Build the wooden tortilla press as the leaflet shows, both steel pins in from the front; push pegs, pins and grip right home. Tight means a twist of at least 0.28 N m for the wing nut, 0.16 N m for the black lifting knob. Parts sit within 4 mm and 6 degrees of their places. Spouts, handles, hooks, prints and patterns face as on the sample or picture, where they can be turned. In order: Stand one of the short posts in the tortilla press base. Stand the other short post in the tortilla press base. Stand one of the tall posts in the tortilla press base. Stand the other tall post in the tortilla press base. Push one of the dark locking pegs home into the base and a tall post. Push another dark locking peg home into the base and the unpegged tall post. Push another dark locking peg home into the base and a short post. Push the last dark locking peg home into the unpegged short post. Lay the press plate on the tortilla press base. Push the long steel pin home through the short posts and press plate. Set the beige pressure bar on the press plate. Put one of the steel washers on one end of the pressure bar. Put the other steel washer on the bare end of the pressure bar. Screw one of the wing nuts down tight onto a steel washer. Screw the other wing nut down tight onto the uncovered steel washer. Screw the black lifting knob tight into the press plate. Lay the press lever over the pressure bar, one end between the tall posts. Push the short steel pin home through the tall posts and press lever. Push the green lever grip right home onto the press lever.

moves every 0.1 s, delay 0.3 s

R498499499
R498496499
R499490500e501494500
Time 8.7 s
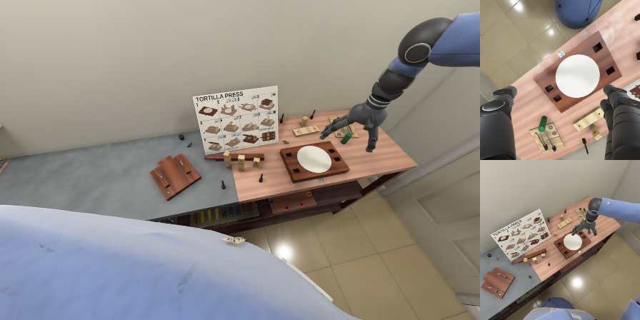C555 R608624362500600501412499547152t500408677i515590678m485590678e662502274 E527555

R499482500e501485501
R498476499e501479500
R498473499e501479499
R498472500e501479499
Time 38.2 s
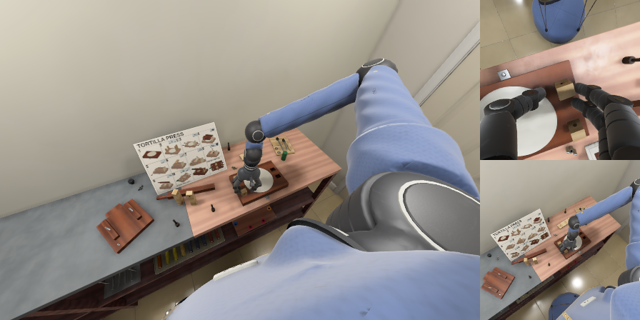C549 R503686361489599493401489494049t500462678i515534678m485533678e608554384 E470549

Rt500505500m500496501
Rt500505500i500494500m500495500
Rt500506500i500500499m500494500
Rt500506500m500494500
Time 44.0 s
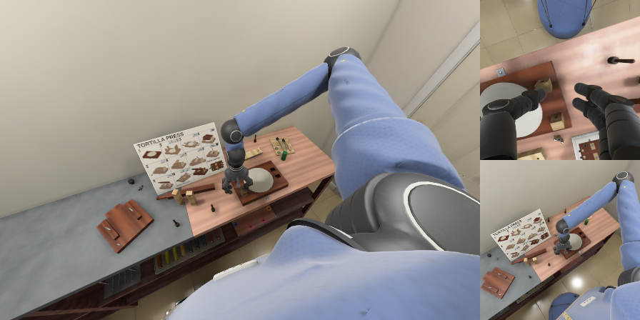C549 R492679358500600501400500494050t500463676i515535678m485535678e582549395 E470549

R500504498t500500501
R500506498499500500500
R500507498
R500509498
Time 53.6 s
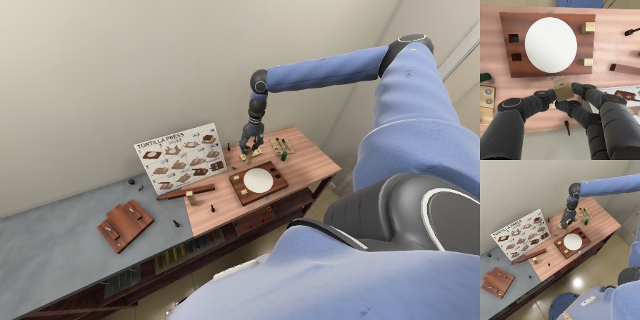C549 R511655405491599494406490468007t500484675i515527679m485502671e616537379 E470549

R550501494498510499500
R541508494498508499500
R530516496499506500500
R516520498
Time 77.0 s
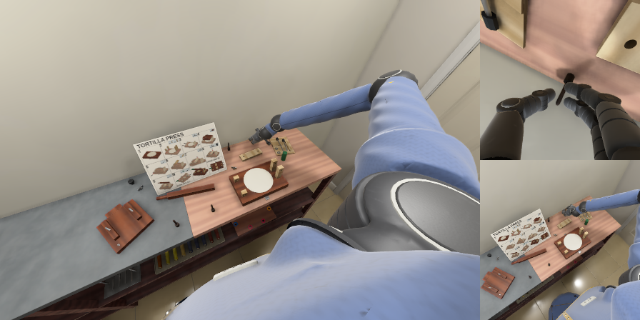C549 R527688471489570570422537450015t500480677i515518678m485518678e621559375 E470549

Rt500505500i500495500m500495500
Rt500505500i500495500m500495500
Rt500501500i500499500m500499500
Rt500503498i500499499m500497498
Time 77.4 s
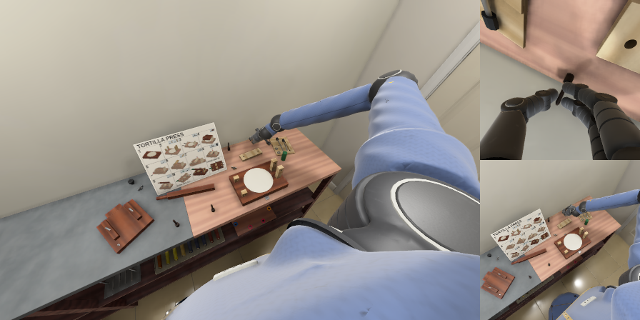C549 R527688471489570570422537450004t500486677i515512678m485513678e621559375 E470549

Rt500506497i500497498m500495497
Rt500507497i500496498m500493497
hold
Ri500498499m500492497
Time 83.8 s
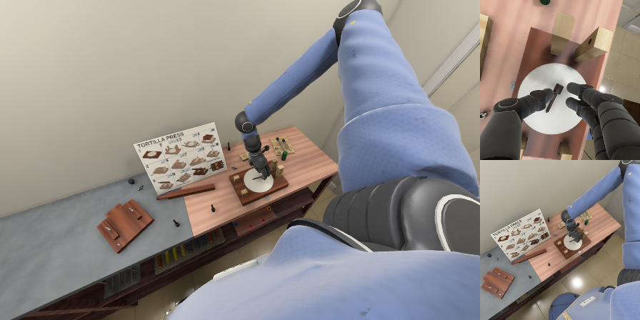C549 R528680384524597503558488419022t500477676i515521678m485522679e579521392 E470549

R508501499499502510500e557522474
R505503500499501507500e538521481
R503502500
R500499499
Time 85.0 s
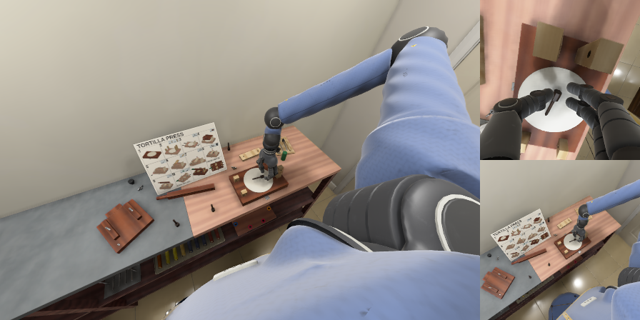C549 R532684386500600499558500419022t500477676i515521678m485522679e619533377 E470549

R500505498
Rt500503501i500495500m500494500
hold
R500502499t500504500i500495500m500494500
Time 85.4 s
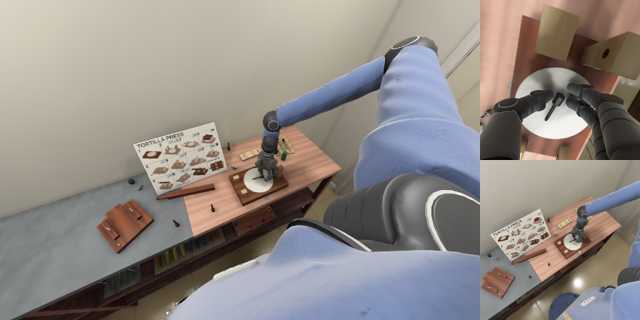C549 R532688386500600499561499421022t500477676i515521678m485522678e619538377 E470549

R500502498500500500500t500505500i500494500m500494500
Rt500505500i500495500m500494500
Rt500502500i500495500m500498500
Rt500500499i500494500
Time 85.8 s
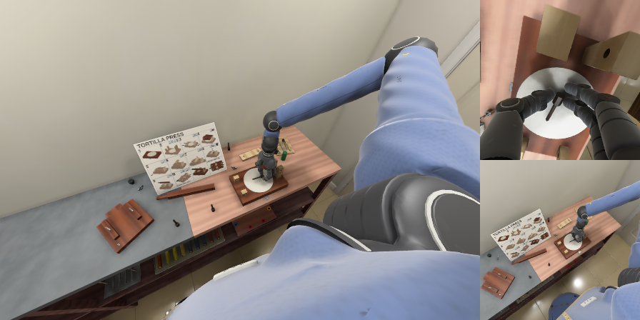C549 R531688387499600500561500421014t500479677i515516678m485516678e619539377 E470549

Ri500494500m500500499
Rt500505499i500498499m500496499
Rt500512496i500496497m500491497
Rt500518493i500493495m500486494
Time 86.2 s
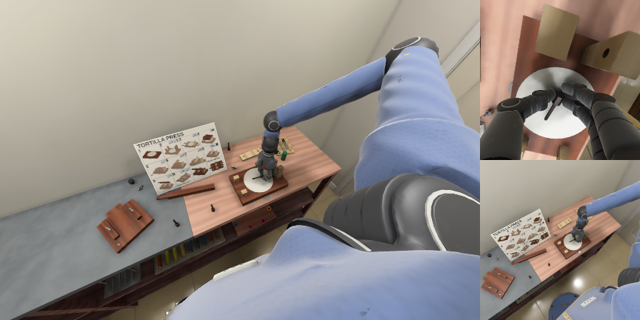C549 R531688387499600500561501421010t500480677i515511678m485515679e619539377 E470549

Rt500517493i500491495m500484494
Rm500485495
Ri500497499
Rt500514494
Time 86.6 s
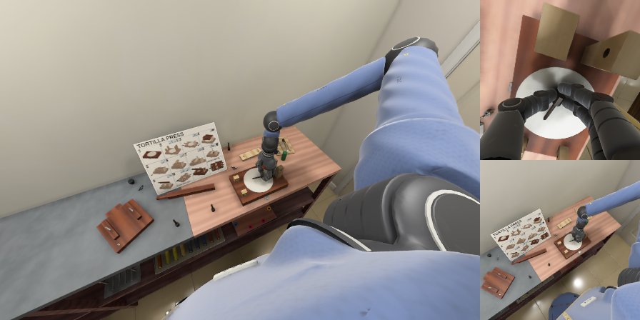C549 R531689387499600500561500421003t500484675i515504674m485514678e619539377 E470549

hold
hold
R500490498t500522490i500493497m500477491e508505495
R500477498t500526487i500490495m500474488e518506489
R500463498i500490495m500470486e524510484
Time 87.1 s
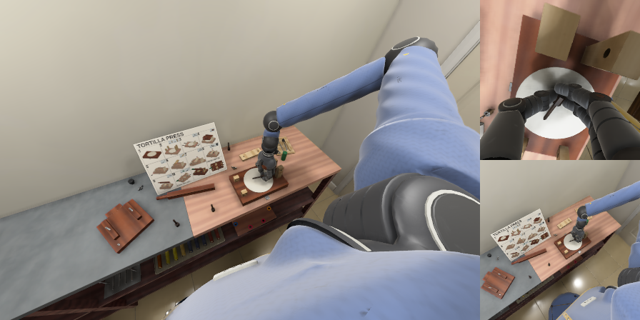C549 R531688387499600500561500421000t500484675i515500673m485515678e619539377 E470549

R501454499500499500500m500469485e528510481
R511454506500497501500e529505477
R521458514499495501500
R532473521499494502500
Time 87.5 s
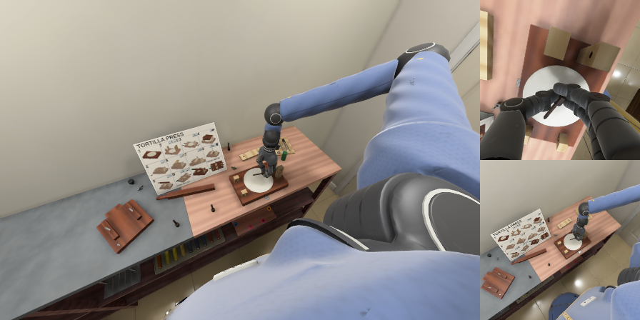C549 R532677386499600500561500421000t500487675i515497672m485517679e626541373 E470549

R540486527499494502500
R544495528499493502500
R544498529499493502500
R544501529500493502500
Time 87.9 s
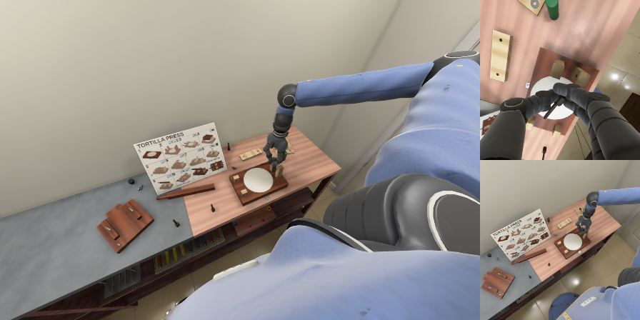C549 R541663393497600499566502425000t500487675i515497672m485517679e640543361 E470549

R542506527500493502500
R536519522500494502500
R528533517501495502500t500523488m500468484e503504497
R516543510501497501500
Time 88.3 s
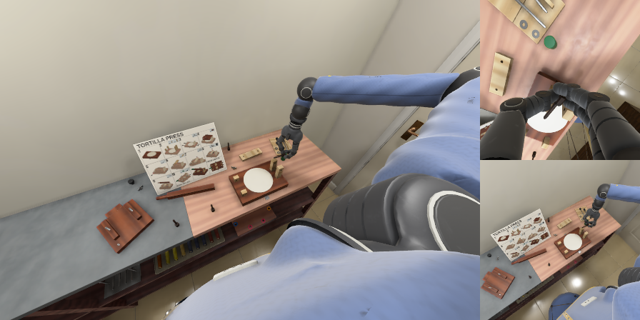C549 R563663407492600496574503433000t500487675i515497672m485517679e651547349 E470549

R505547503501498500500
R499545499
R497537497
R494528495
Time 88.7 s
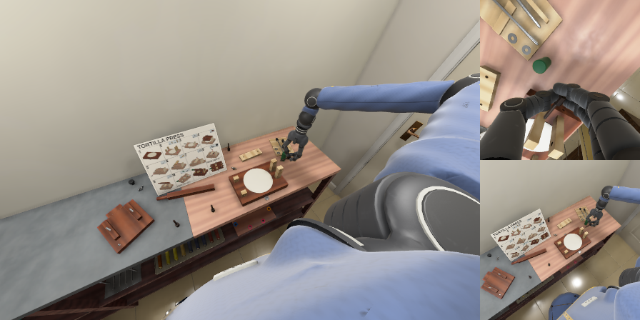C549 R573680414490599495579505438000t500487675i515497672m485516679e652550347 E470549

R493520494
R495509496
hold
hold
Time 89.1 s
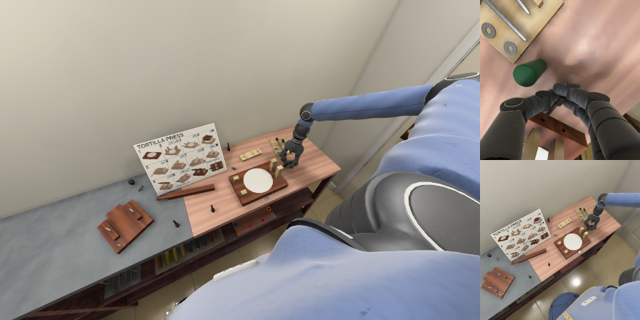C549 R572696413491599495579505439000t500487675i515497672m485516679e648553352 E470549

Rt500522489m500467483
hold
R498498498500498501500
R496497498500497502500
R496497498500498502500
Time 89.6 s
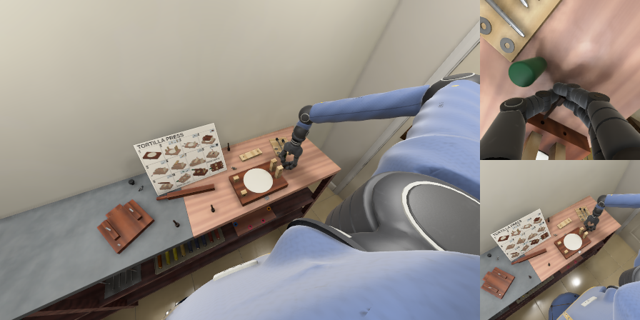C549 R571697413490599496579505439000t500487675i515497672m485516679e647553353 E470549

R496497497500498501500
R496498497
R496498497
R497498497
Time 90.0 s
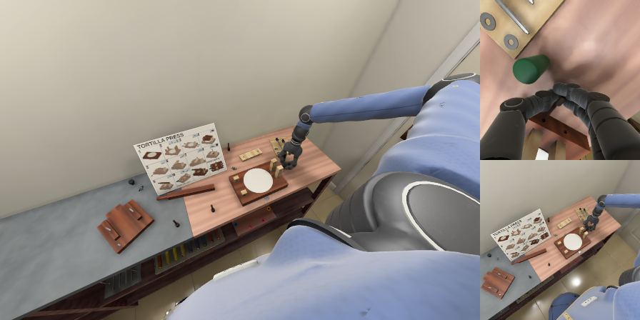C549 R570697413488599496581507441000t500487675i515497672m485516679e647553353 E470549

R497498497
R496498497
R495499496
R499498499
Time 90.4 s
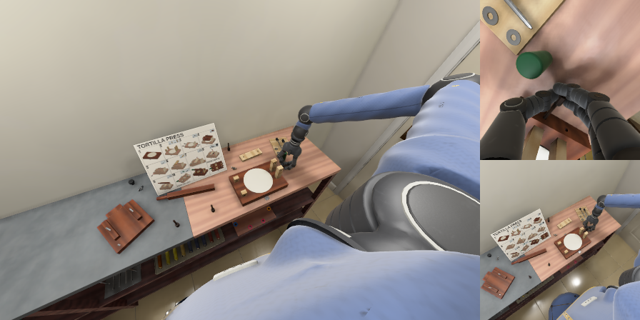C549 R569697412488599495581507442000t500487675i515497672m485516679e647553353 E470549

hold
hold
Rt500521490m500466482
hold
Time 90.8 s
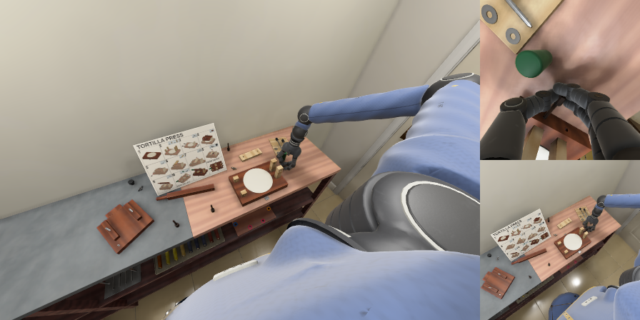C549 R568697412488599495581507442000t500487675i515497672m485516679e646553353 E470549

hold
R499499498e501507499
R496499496
R492498495500501501500
R488498494
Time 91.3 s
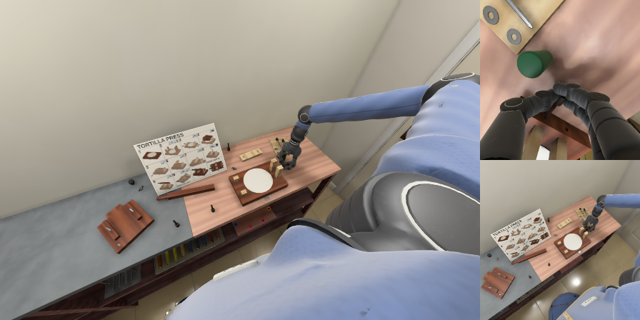C549 R568697412488599495581507442000t500487675i515497672m485516679e647553353 E470549

R487499493
R485497492t500525486m500471487
R487497493
R488498494
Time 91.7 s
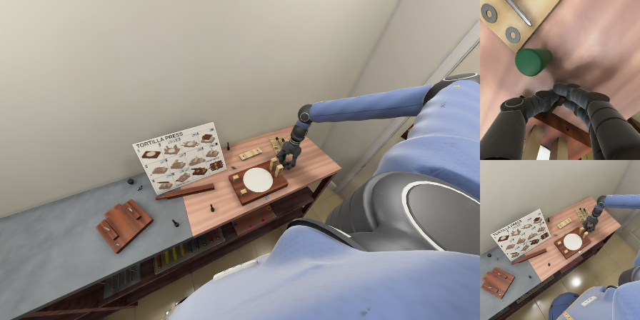C549 R567695411488599496581507441000t500488675i515497672m485517679e646553353 E470549

hold
Ri500491496m500466485
hold
hold
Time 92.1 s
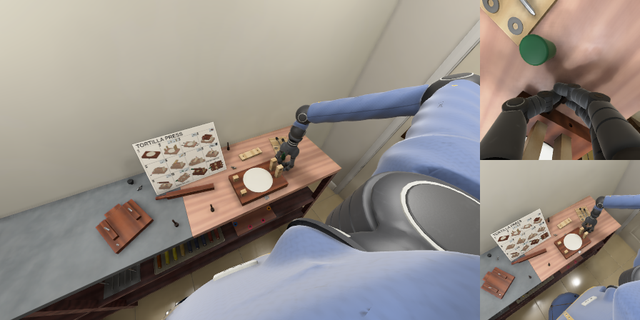C549 R564695409488599495581507442000t500491674i515497672m485521681e645553354 E470549

R497498498
R500499498t500517491i500493497m500474489
Rt500506497i500498499m500491497
Rt500499500i500501500m500501500
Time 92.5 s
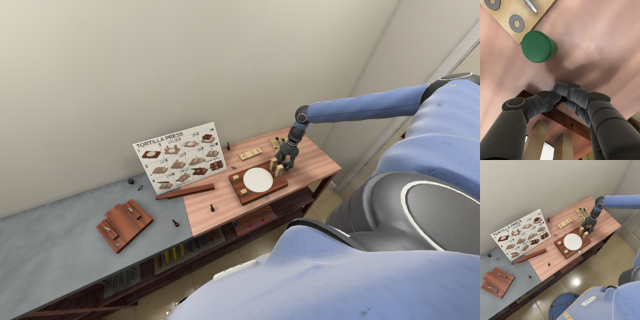C549 R564695409488599495581507442000t500491674i515497672m485521681e645553354 E470549

Rt500498500i500503501m500502500
Rt500498500i500504501m500502500
Rt500497499i500505500m500503499
Rt500493501i500517504m500502498
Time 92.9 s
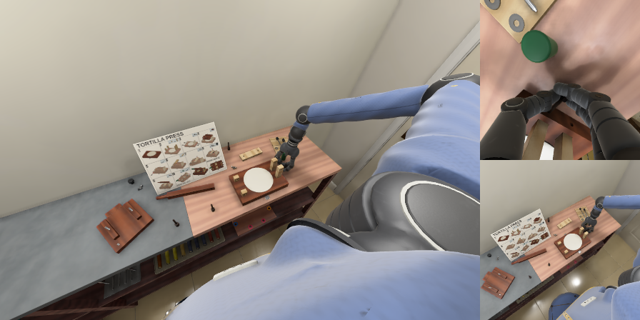C549 R564695409488599495581507442000t500488674i515498672m485523682e646554354 E470549

Rt500492502i500519506m500500497
R500498499t500493502i500519506m500497498
Ri500518506m500494498
R501498499i500517505m500492498
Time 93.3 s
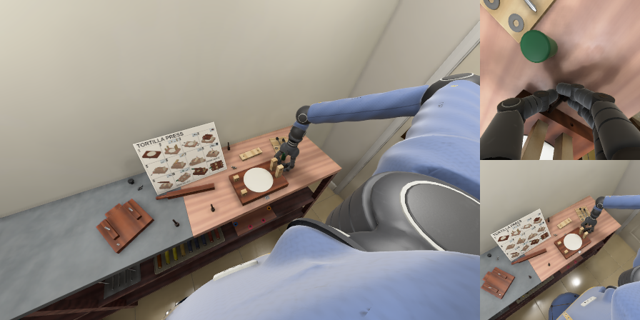C549 R564696409487599495581507442010t500483674i515506673m485526680e646554354 E470549

R507499502t500499501i500515504m500492497
R513499507501501499500t500499501i500504501m500494498
R511499511502504496500i500496499m500498499
R504499513502508493500i500494499m500501501
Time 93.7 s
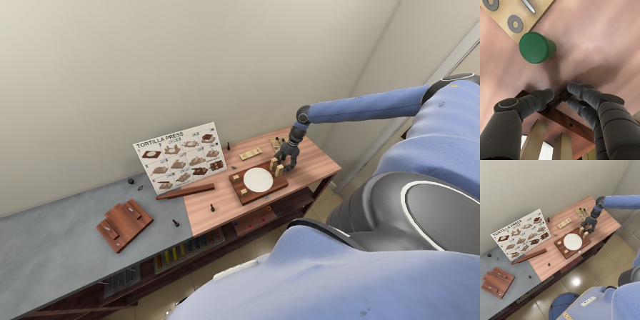C549 R565695410488599495581507442023t500478676i515525679m485523678e647554354 E470549

R498498512502508492500i500495499
R497498509503507493500
R497498504502504496500
hold
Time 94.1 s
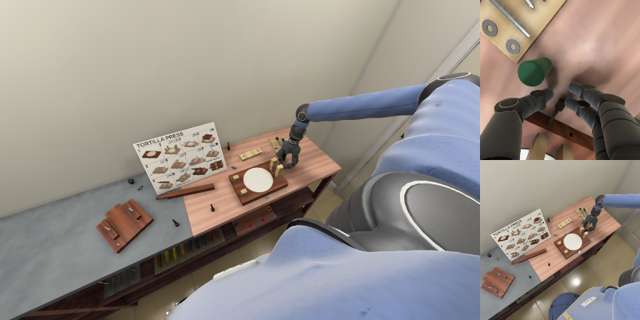C549 R569696415494600498576503435023t500477677i515524679m485521678e645554355 E470549

hold
R497498496500500499500
R493499495
R491499495500500499500e493498507
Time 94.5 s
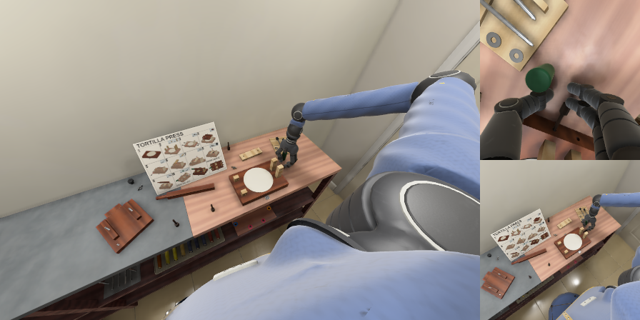C549 R569696417499600500573501432022t500477677i515522678m485522678e642554358 E470549

R488499494
R486499492
R484499490m500491498
R482498491m500485497
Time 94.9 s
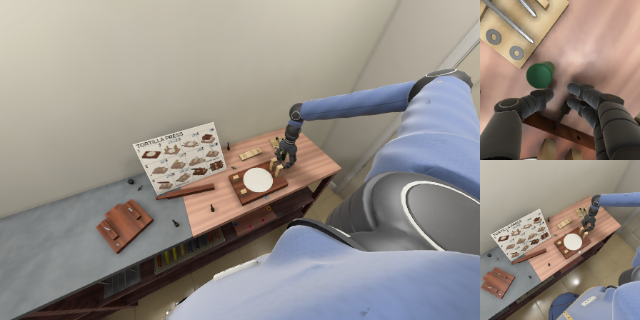C549 R567696416501600500573500432025t500477677i515522678m485527679e640553360 E470549

R480498490m500479495
R478497488m500474494
R476496487m500468492
R474496486m500463490
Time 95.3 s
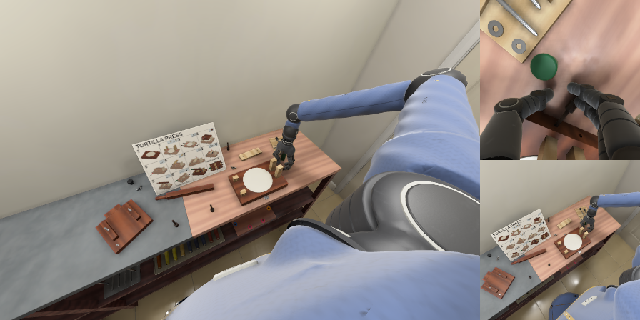C549 R564696415502600500575499434031t500477677i515522678m485539681e638553361 E470549

R475496488500506502500m500462490
R485497493m500472491
R487498495i500497499m500470490
R488498497i500496499m500469489
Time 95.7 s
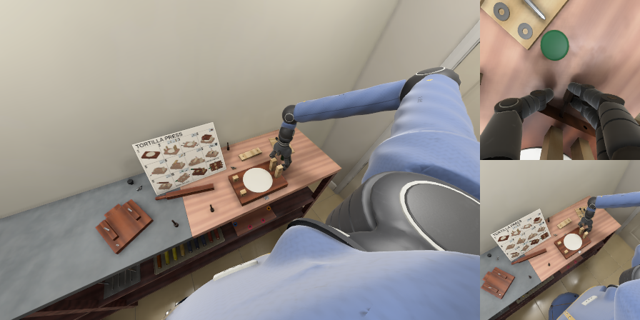C549 R558696412502600501576499435028t500477677i515524679m485530680e635553363 E470549

Ri500495499m500468488
Rm500466488
Rm500465487
R490496498i500495499m500464486
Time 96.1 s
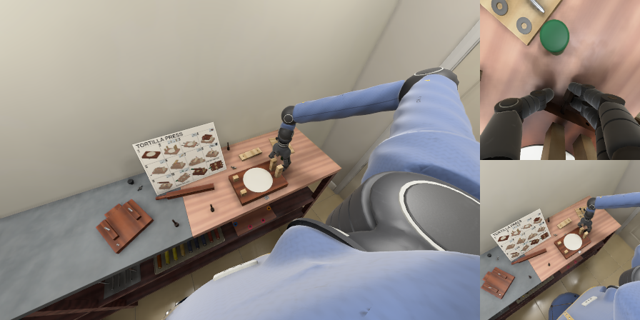C549 R557697411502600501575499433027t500477677i515524679m485530680e635554364 E470549

R497497499500501501500i500494498m500463485
R504495500500500500500m500463484
R507486499m500464484
R507477498
R506477499i500502501
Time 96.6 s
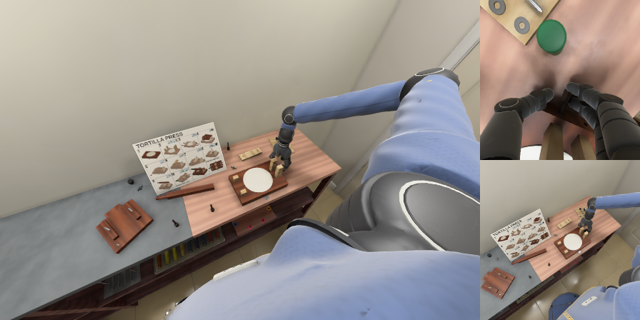C549 R559697411502600500575499434022t500477677i515519677m485524679e636554364 E470549

R504483499i500503501m500479489
R503491497i500503501m500511506
Rm500525512
Rm500525511
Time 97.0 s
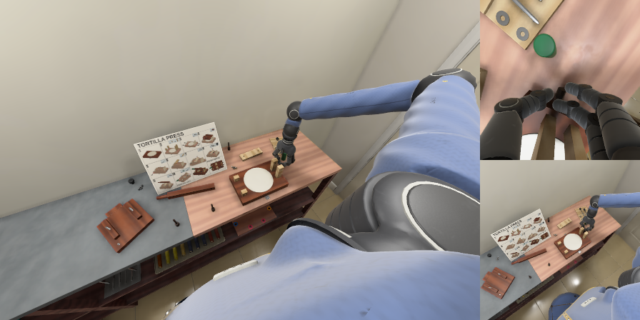C549 R563689410502600501575499434007t500477677i515519677m485494666e642552359 E470549

Rm500516506
Ri500501500
hold
R501499502501504499500
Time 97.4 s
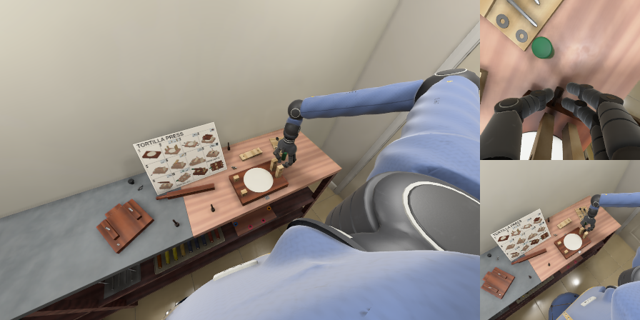C549 R563688409502600500574499433019t500477677i515521678m485516677e643552358 E470549

R504499508502510498500e497498504
R507501513503516498500e495497505
R509505517503521498500
R508510513503518498500
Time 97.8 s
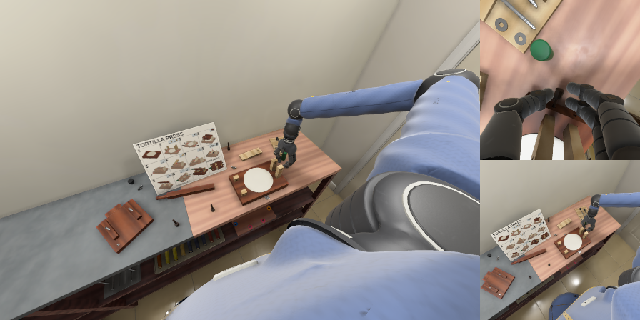C549 R564688410503600501571499430022t500477677i515521678m485521678e643552358 E470549

R504515506502509498500
R501513500
R499505499
hold
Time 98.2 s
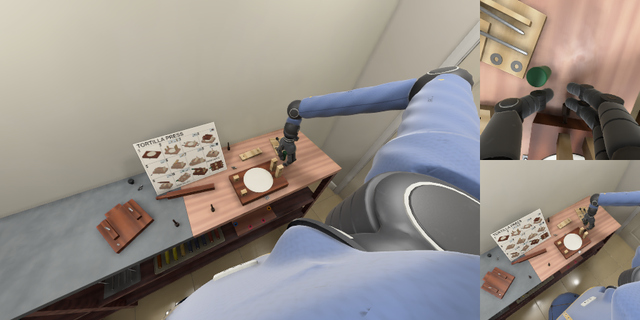C549 R567692417506600504551500414022t500477677i515521678m485521678e640552360 E470549

hold
hold
R496498497500501501500
R493499495
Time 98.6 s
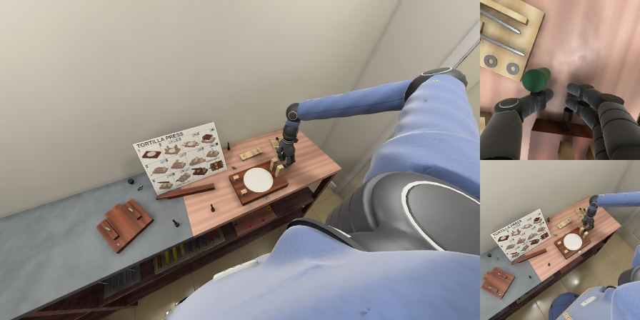C549 R567695417507600504550500413022t500477677i515521678m485521678e639553362 E470549

R492500494
R491500492
R487499491
R484498491
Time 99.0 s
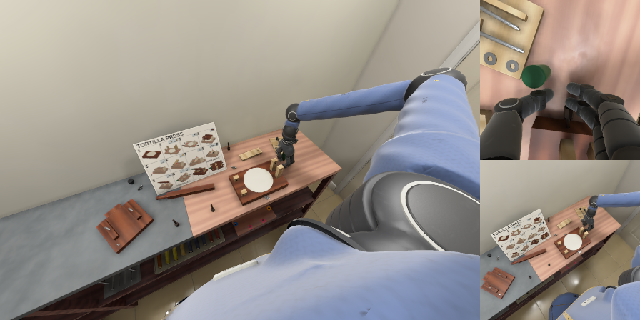C549 R566695416506600504549500413022t500477677i515521678m485521678e639553362 E470549

R481496491m500496498
R478496490m500494498
R479496490m500494497
R481496491m500493497
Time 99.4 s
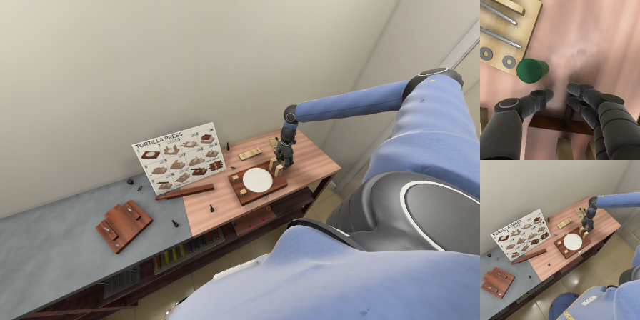C549 R563696414507600504551500414024t500477677i515521678m485526680e636553362 E470549

R484497492
R486497493m500493498
Rm500493498
Rm500493498
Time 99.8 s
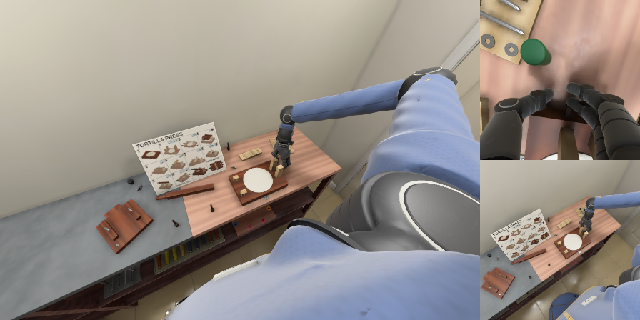C549 R559695412507600504551500414023t500477677i515521678m485524678e635554364 E470549

Rm500493498
hold
R488497494m500492498
R495497497500502501500
R502496499500501501500m500492498
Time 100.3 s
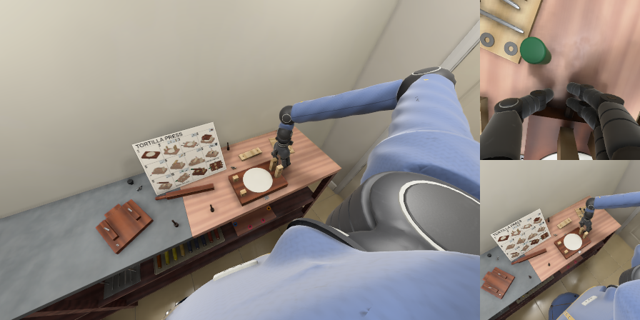C549 R559696412507600504551500414023t500477677i515521678m485523678e634554365 E470549

R506487497m500492498
R508478493
R508479492m500497499e512494489
R507485494500501500500m500503501
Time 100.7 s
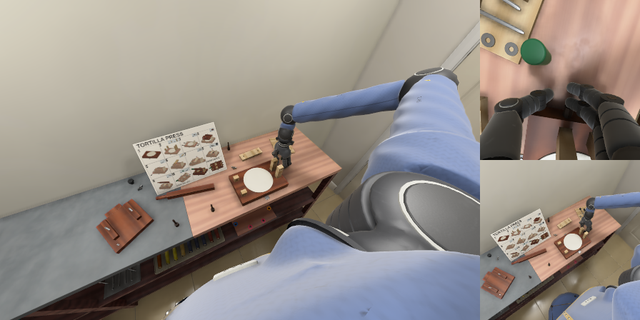C549 R561695412507600504552500415021t500477677i515521678m485520677e636554364 E470549

R503491497m500506502
R500496498
hold
hold
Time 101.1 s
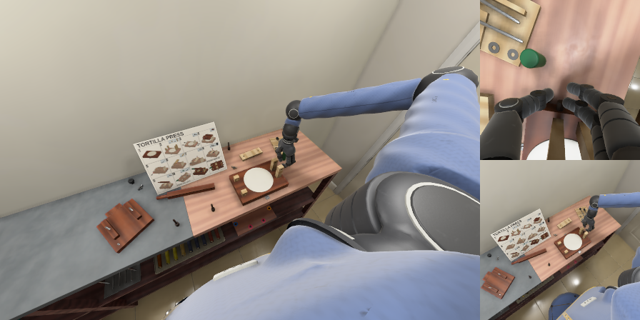C549 R564687410506600505551501414020t500477677i515521678m485517677e641551359 E470549

R500486499t500503500i500497500m500498500
R499473499501501500500t500506498i500496499m500496499
R496462499502502502500t500503500i500498500m500498500
R492457501503504503500t500506498i500496499m500495499
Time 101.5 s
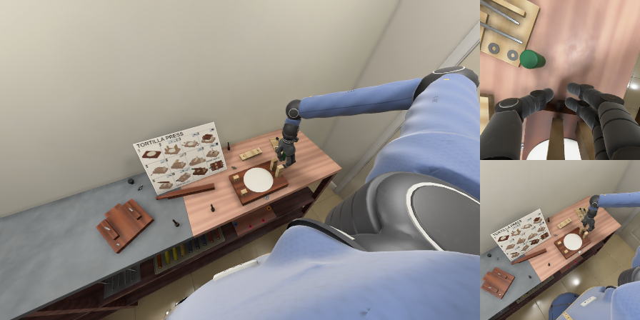C549 R564686410507600504551500414021t500477677i515521678m485521678e642551359 E470549

R478463508505508505500t500512495i500491497m500491497
R464474514507511508500t500498501i500500501m500501501
R455486518508513510500m500504501e491496508
R453495519508513511500e490496510
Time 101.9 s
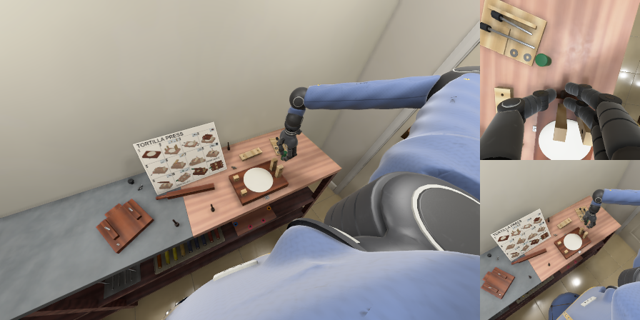C549 R561670411503600508546506411011t500484675i515517677m485516677e646549354 E470549

R452498519508513512500
R454499518508513513500t500499500i500501500
R453500517508513514500
R453500518507513514500
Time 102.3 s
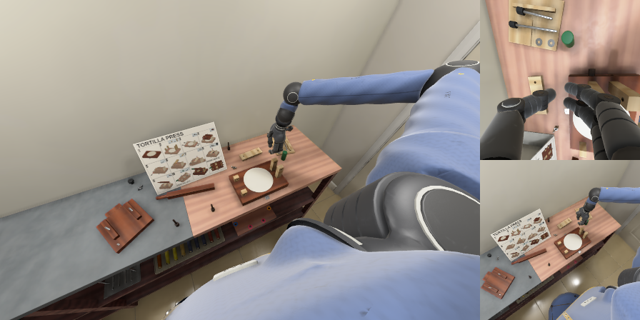C549 R544665419493598519529520406014t500481677i515517678m485518678e643547358 E470549

R453502518507512515500
R453505519507512515500e486507513
R454509518506512515500
R455514518505511515500
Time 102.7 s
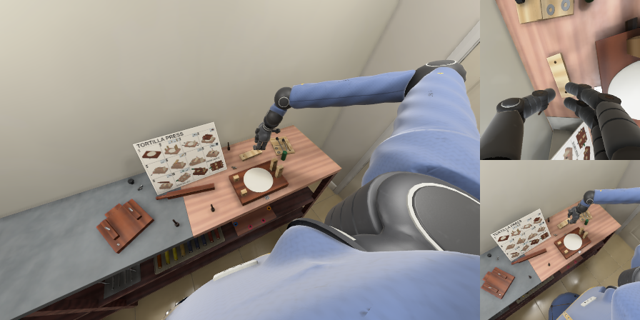C549 R523665428480592532504534406016t500480677i515518678m485518678e636549364 E470549

R458520517505510515500
R459524516505509515500
R464523514504508514500e480521512
R469521512503507512500
